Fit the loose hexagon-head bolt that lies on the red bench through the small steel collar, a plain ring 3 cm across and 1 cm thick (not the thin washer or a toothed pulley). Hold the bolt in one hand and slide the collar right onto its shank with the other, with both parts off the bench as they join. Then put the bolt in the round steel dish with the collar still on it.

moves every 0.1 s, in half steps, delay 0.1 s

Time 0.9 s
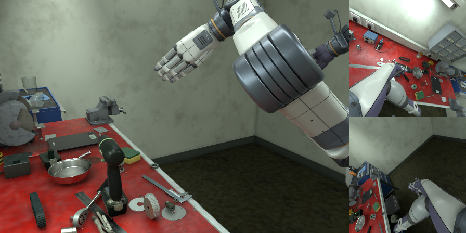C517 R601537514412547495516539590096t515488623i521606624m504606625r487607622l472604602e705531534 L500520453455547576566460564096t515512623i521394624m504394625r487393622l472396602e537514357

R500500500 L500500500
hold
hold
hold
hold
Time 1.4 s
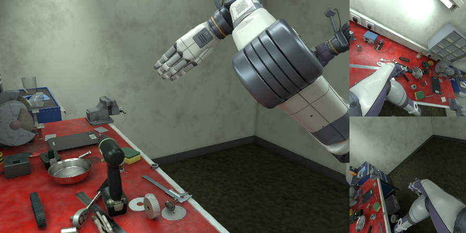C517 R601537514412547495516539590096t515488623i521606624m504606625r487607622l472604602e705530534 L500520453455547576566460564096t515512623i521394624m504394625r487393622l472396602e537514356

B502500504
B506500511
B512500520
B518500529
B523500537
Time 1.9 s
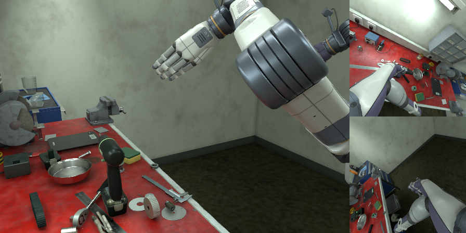C517 R596537514412547492513539591096t515488623i521606624m504606625r487607622l472604602e696530541 L497520450452547574563460567096t515512623i521394624m504394625r487393622l472396602e538514354

B527500545
B532499553
B538496560
B543494566
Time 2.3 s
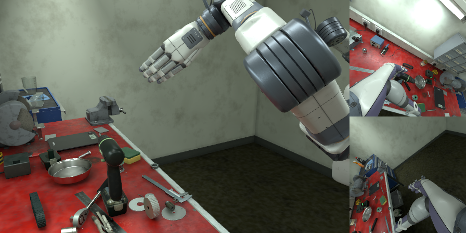C517 R577537516414547480500539592096t515488623i521606624m504606625r487607622l472604602e671530558 L488520439442547567553460574096t515512623i521394624m504394625r487393622l472396602e542514350

B547492571
B549489576
B552485580
B554482584
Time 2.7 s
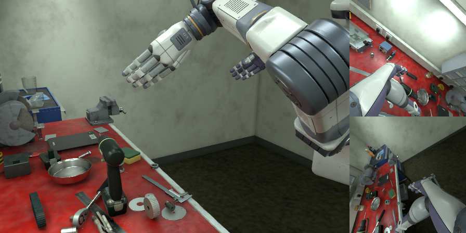C517 R550537518420547462481540590096t515488623i521606624m504606625r487607622l472604602e632530579 L479520424430547553537460584096t515512623i521394624m504394625r487393622l472396602e552514348

B554478585
B554474586
B551471585
B549468585
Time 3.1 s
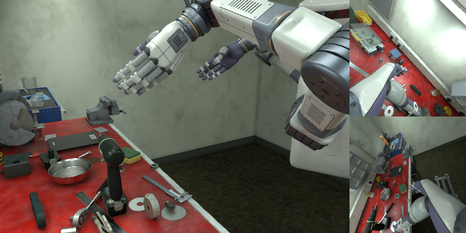C517 R522537517432547444460540583096t515488623i521606624m504606625r487607622l472604602e588530596 L476520408419547535515460590096t515512623i521394624m504394625r487393622l472396602e566514353

B546466584
B542465580
B538464577
B533464573
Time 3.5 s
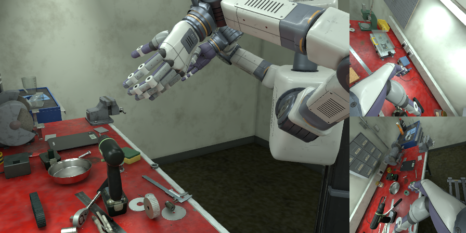C517 R502537512447547429441540571096t515488623i521606624m504606625r487607622l472604602e548530605 L483520395413547514493460591096t515512623i521394624m504394625r487393622l472396602e583514363

B528466568
B523469562
B519472555
B515476547
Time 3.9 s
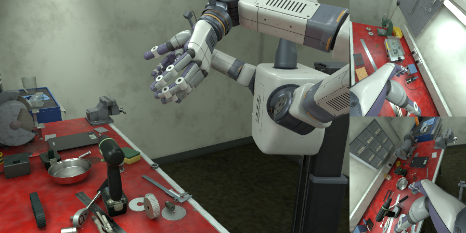C517 R490537506462547421429540558096t515488623i521606624m504606625r487607622l472604602e519530606 L494520388412547497476460588096t515512623i521394624m504394625r487393622l472396602e599514375

B512479539
B508483531
B506488523
B504493514
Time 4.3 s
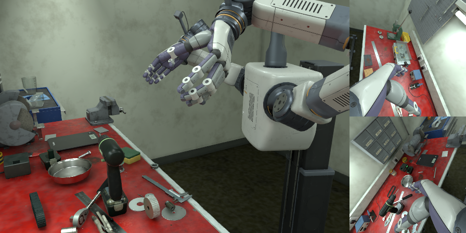C517 R486537502470547417423540550096t515488623i521606624m504606625r487607622l472604602e506530605 L502520386413547488466460585096t515512623i521394624m504394625r487393622l472396602e607514383

hold
hold
hold
hold
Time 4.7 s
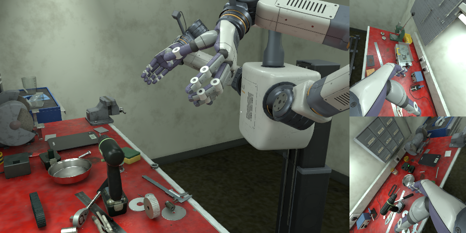C517 R485537501472547416422539549096t515488623i521606624m504606625r487607622l472604602e504530605 L504520385413547486465460585096t515512623i521394624m504394625r487393622l472396602e608514384

hold
hold
hold
hold
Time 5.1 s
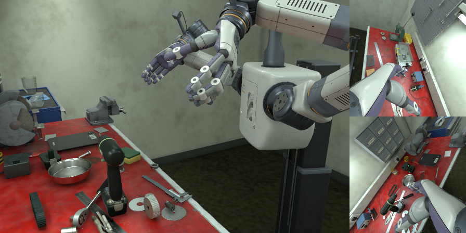C517 R485537502472547416422539549096t515488623i521606624m504606625r487607622l472604602e504530605 L504520385413547486465460585096t515512623i521394624m504394625r487393622l472396602e608514384

hold
Lm500502500
Li498500500m500519499r500511501l500502501
Li496500500m500544485r500542494l502524507
Li495500500m502556462r502564467l506554496
Lm502542456r503552448l507562468
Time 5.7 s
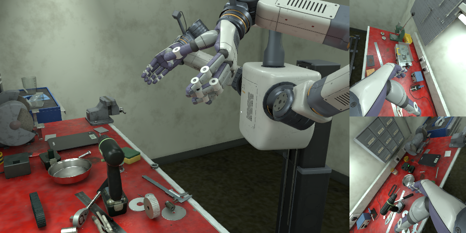C517 R485537502472547416422539549096t515488623i521606624m504606625r487607622l472604602e504530605 L504520385413547486465460585086t515512623i518395624m504427618r487421620l473410608e608514384

Li498500500m502519468r502525456l504539454
Ll502512463
Lm500501494r500500495l500499483
Lm500500495r500499495l501499494
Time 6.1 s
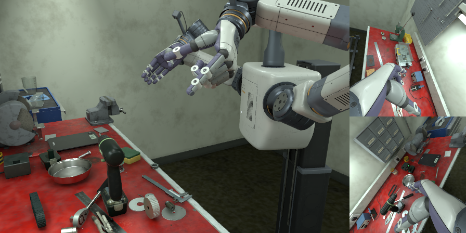C517 R485537502472547416422539549096t515488623i521606624m504606625r487607622l472604602e504530605 L504520385413547486465460585072t515512623i516395624m506457579r490461571l478461563e608514384

Rm500498500 Ll500500498
Ri498500500m500481499r500489501l500498501
Ri496500500m500456485r500458494l502476507
Ri495500500m502444462r502436467l506446496
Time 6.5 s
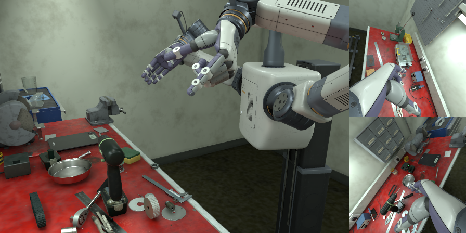C517 R485537502472547416422539549096t515488623i520606624m504595625r487600622l472603603e504530605 L504520385413547486465460585072t515512623i516395624m506457574r490460567l478461560e608514384

Rm502458456r503448447l507438468
Ri498500500m502481468r502475456l504462454
Rl502488462
Rm500499494l500500484
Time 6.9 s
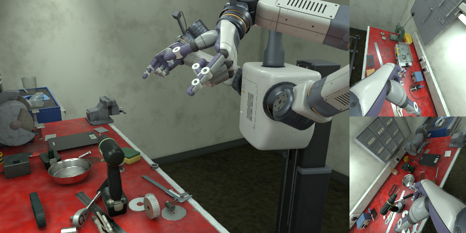C517 R485537502472547416422539549071t515488623i516604624m506544580r490539572l478538570e504530605 L504520385413547486465460585072t515512623i516395624m506457574r490460567l478461560e608514384

Rt500501500i500499500m500500495r500501495l501500494 Lt500499500i500501500
R493508504502500499500t500511501i500489501 L501506504501508498500t500488501i500511501
R481520512504498499500t500514501i500488501 L502518508502520493500
R468532520508498500500t500514499i499485495 L503530512504532491500t500487499i499515495
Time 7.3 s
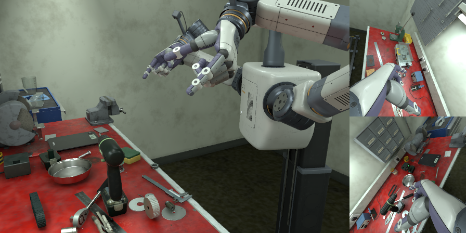C517 R484538502472548417422539549062t515494624i516598625m506543574r490540567l479539560e504532606 L504521386413548489467460585062t515506624i516402625m506457574r490460567l478461560e608516382

R458540527510498499500t500511493i500486488 L501540518503542489500t500489494i499514488
R454544528510498499500t500513485i500486483 L498546523503546489500t500487486i500515483
R453546530510498499500t500511485i501489488 L495550526503548489500t501488484i501506491
R453546530511498501500t501511489i501490494 L492552529504550491500t500495491i501503494
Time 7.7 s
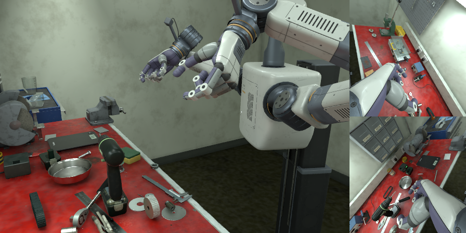C517 R476546507474553420421536550034t516512614i516579611m506543574r490540567l479539559e506538611 L504529390417555514489460591035t515489615i515421611m506457574r490460567l478461560e607533375

R454548530513498501500t501505497i500501500 L489554534502550493500t499498497i500500499l501500499e485584475
R454546530512498499500t501509497i501494498m500500499r500501498l500500499 L486554537501550496500t499496500i500505499m500500499r500500498l501500498
R454546530510498499500t501505499i501497500m501500500r500500499l500500501 L485556542501550498500t500499499i500499500m501500500r500500499l501500500
R453544532510498499500t500503499m500500501l500500501 L483558549500550500500t501495499i501505499m500500499r500500499l500500499
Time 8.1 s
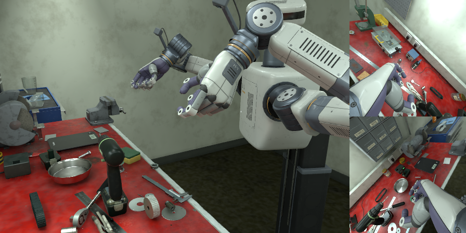C517 R467555513475560424421533551021t517521607i517572608m506543574r490540566l479539559e507544616 L502540398430558542519458589029t515484609i516424609m506457574r490460566l479461559e607544372

R455546532511498501500m500500501r500500501l500500501 L480562554501550502500t501500498i500499499m500500501r500500501l500500501
R453544530511500501500t500501500 L475564559499548504500
R453546530512500499500t500500499i500498499 L471566565500548506500
R453544530512500499500t501506498i501492497m500500497r500500498l500500498 L469564573496548507500
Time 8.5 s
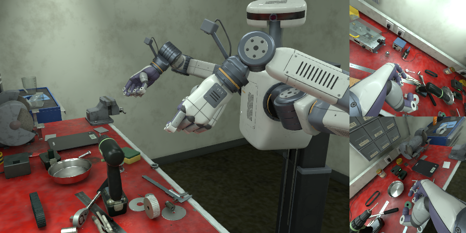C517 R458565519476565428420529553018t517524607i517570608m506543575r490540566l479539560e509548618 L498552410447557563548459577028t516483607i516423608m506457574r490460566l479461560e609546372

R453544532511500501500t500501500i499500500m500500499r500500499l501500500 L469566580496548509500
R453544532511500501500t500500501i499502501m500500501r500500501 L468564584495546510500
R453542532511500501500m500500502r500500501l500500501 L469564586493544512500
R453544530512500499500m500500501 L468562590491542513500
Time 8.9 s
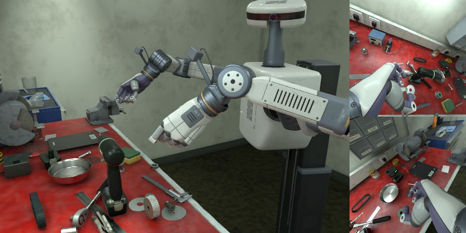C517 R449573526476570433420525554016t517525606i517569608m506543574r490540566l479539560e509552620 L493565426466556576573465559029t516483607i516423608m506457574r490460566l479461560e599550370

R451544531513500501500t500499500 L468560590491540513500
R451542531513500501500e497508497 L468558592489538513500
R453542530513500501500e497506497 L471556594489536513500
R454542530513500501500e497504497 L473556595487536514500
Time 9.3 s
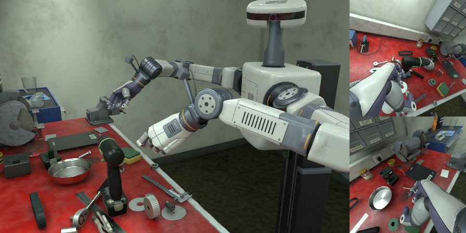C517 R439582532477576439420520556017t517524607i517570608m506543575r490540566l478539560e509554620 L487577445483559579589476538029t516483607i516423608m506457574r490460566l479461560e582561368

R453544530513502501500e494510493 L473556595485534515500e405566517
R453544530513502501500 L474556597484534515500e400562529
R453544530513502501500 L474554599484532515500e400556537
R453548530515500500500 L476554598481532514500
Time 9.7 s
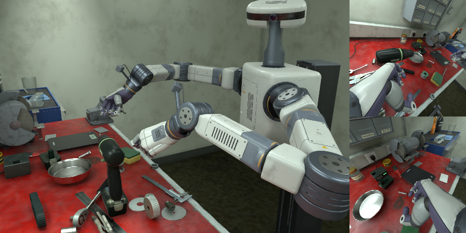C517 R429591538476581446420515558017t517524607i517570608m506543575r490540566l478539560e508556618 L482588464495566575598488517029t516483607i516423608m506457574r490460566l479461560e562574373

R454546528515500500500 L478554598479532514500
R455548525515500500500 L478556598477532513500
R457550523517502501500 L480560597473534514500
R458554520517502501500 L483560592470534513500
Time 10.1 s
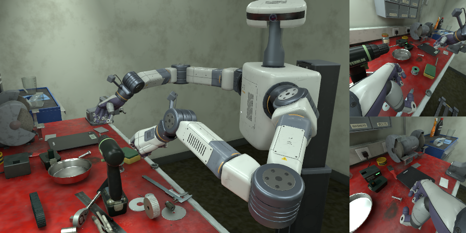C517 R420601544476586454420509559017t517524607i517570608m506543575r490540566l478539560e505559614 L478600483505576564600498495029t516483607i516423608m506457574r490460566l479461560e543584385

R461556515519500501500 L487562585468534511500
R470552511516500499500 L492554567469528509500
R478542504513500501500 L494542545474522505500
R488526501509502502500 L498526523484514503500
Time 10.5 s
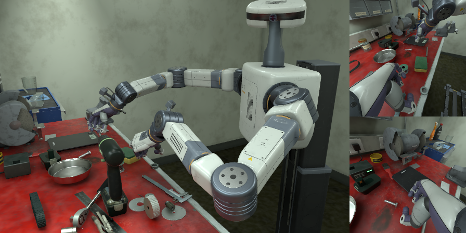C517 R413611547476591465420502560017t517524607i517570608m506543575r490540566l478539560e502562609 L475612498511589545597501474029t516483607i516423608m506457574r490460566l479461560e529587397

R496512499
hold
hold
L500500500
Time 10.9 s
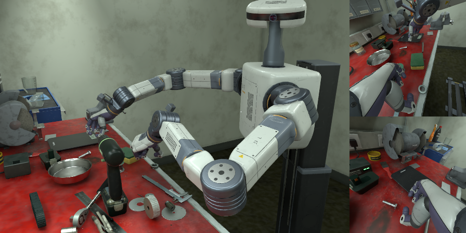C517 R412614547475591468420500560017t517524607i517570608m506543575r490540566l478539560e501562608 L475614499513591540595500469029t516483607i516423608m506457574r490460566l479461560e528587398

R499502498502500499500 L501504504
R492512488507500494500 L506514515496500501500
R482526474512500490500 L513526530494500502500
R472538462515500487500 L517536543492500502500
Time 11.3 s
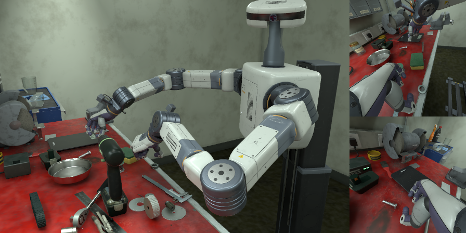C517 R411615545478593470420500560017t517524607i517570608m506543575r490540566l478539560e499563603 L476616501512591539595500470029t516483607i516423608m506457574r490460566l479461560e527588400

R469546459517500487500 L518544547492500502500
R475544464517500487500 L516542541490500503500
R482540474516500489500 L513542530492500502500
R492540488 L509540516
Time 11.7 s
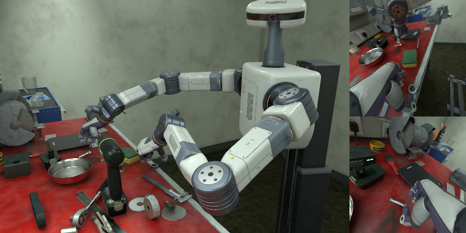C517 R406624539486597481420501560017t517524607i517570608m506543575r490540566l478539560e493565588 L479624509511594534595500469029t516483607i516423608m506457574r490460566l479461560e523593407

R497540497 L504540505
R501532502 L500532500
R500520500 L500524500
R500510500
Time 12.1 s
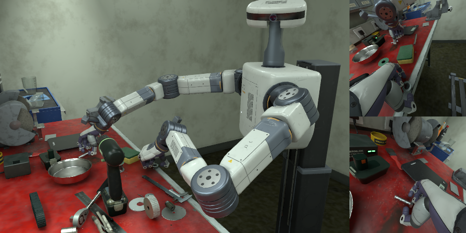C517 R406631538487598483420500560017t517524607i517570608m506543575r490540566l478539560e493568586 L480631510511594533595500469029t516483607i516423608m506457574r490460566l479461560e525596408

hold
hold
hold
Rt501505500i501495500 Lt501494499i501505500
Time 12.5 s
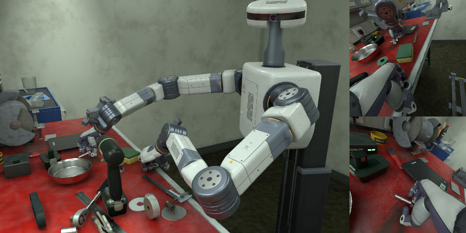C517 R406632538487598483420500560017t517524607i517570608m506543574r490540566l478539560e493568586 L480632510511594533595500469029t516483607i516423608m506457574r490460566l479461560e525596408

hold
Ri501495500 Li501505500
Ri500495500 Lt499502500i500505500
Rt500501500i500495500 Lt499502500i500505500
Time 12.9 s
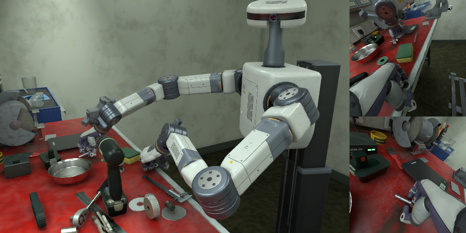C517 R406632538487598483420500560010t518529607i518565608m506543574r490540566l478539560e493568586 L480632510511594533595500470022t517480606i517428608m506457574r490460566l479461560e525596408

R499502498t500502500i501495500 Li501505500
Rt500503500i501494500 Li500505500
Rt500504500i501494500 Li500505500
Rt500504500i500494500 Li500505500
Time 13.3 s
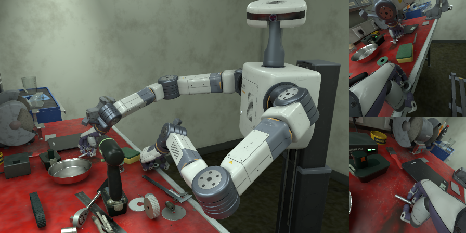C517 R406632538487598483420500560004t518531607i519558608m506543574r490540566l478539560e493568586 L480632510511594533595500470022t517482607i517434608m506457574r490460566l479461560e525596408

Rt500504499i500499499 Li501505500
Li501505500
Rt500501498i501496497l501500499 Li501505500
Rt501505497i502491496m500500498r500500497l501500497 Lt500499500i500501500
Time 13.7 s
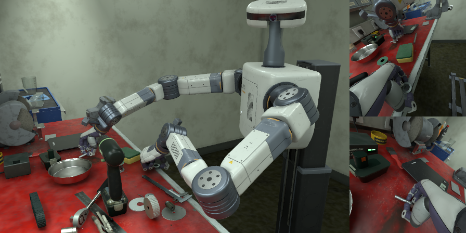C517 R406632538487598483420500560000t518535606i519557608m506543574r490540566l478539560e493568586 L480632510511594533595500470019t517482607i518439608m506457574r490460566l479461560e525596408

Rt501509495i502488494m500500497 Lt500494499i500503498m500500498r500500498l500500499
Rt501510495m500500497r500500497 Lt500490498i501506496m500500497r500500497l501500497
Rt501511494i501489494m500500497r500500497l501501497 Lt500488497i502509495m500500497
Rm500500497 Lt499490496i502511493m500500497r500500497l501499497
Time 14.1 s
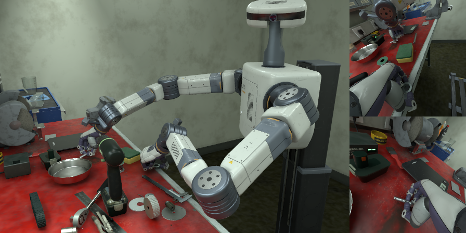C517 R406632538487598483420500560000t517535606i522553607m506543571r490540563l479539557e493568586 L480632510511594533595500469016t518478608i518438608m506457572r490460564l479461558e525596408

Rm500500497r500500497 Li502513493m500500497r500500497l501500497
Rm500500497r500500497l500500498 Lm500500497
Lm500500497r500500497l500500498
Rm500500497r500501497l500500498 Lm500500497l500500498
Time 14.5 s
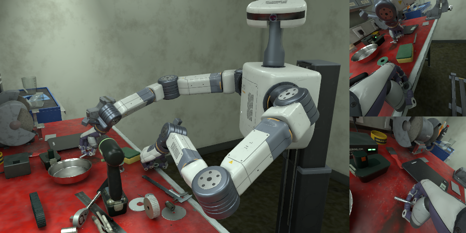C517 R406632538487598483420500560000t517535606i519553607m506543567r490540559l479540554e493568586 L480632510510594533595500469014t519476607i517437609m506457569r490460561l479461555e525596408

hold
R500492500 L496494499i503514492m500500497r500499497l500499498
R503476497496498499500m500501498r500501499l500501499 L493478496502498499500
R510452491489496499500 L488452493505498496500
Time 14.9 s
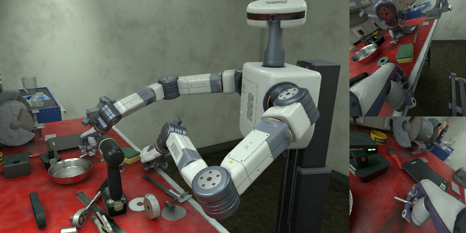C517 R406631538487598483420500560000t517535606i519553608m506543564r490541557l479540552e493567587 L479631510511594533595500470014t519475607i518436609m506457565r490460558l479460552e524595408

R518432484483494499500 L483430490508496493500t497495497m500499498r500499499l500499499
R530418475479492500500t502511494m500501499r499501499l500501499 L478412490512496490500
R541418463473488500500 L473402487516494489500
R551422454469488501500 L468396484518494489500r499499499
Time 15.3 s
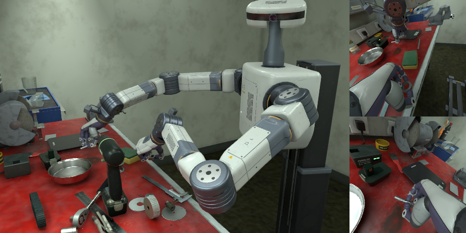C517 R410618533489595471418508556000t517535606i519553608m506545563r490542556l478541551e495562595 L476617509514591539596497472014t517475607i518436609m506456563r490459557l478459551e522588406

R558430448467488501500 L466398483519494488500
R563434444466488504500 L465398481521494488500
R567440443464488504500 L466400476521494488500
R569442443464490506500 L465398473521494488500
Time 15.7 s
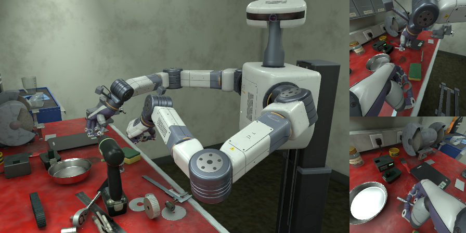C517 R422603522491586450413517546000t518535606i519553608m506545562r490542556l478542551e498560603 L470596505519583552597493476014t517475607i518436609m506456563r490458556l478459551e521581403

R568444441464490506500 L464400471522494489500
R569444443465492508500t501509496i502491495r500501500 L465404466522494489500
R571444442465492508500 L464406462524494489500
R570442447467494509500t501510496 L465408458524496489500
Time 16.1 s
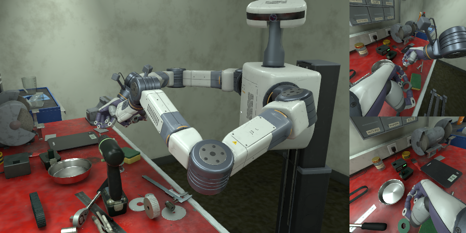C517 R436591510490571430410523536000t518538605i520550607m506545562r490542556l478542551e502562609 L463576500523573565597489478014t517475607i518436609m506456563r490458556l478459551e520575402

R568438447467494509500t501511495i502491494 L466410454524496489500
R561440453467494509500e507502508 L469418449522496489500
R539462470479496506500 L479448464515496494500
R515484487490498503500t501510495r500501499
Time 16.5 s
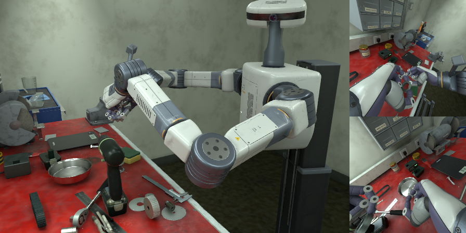C517 R449579500489553416407524527000t518539605i519550607m506545562r490543556l478542551e503563611 L457559491525560576597486479014t517475607i518436609m506456563r490458556l478459551e520571401

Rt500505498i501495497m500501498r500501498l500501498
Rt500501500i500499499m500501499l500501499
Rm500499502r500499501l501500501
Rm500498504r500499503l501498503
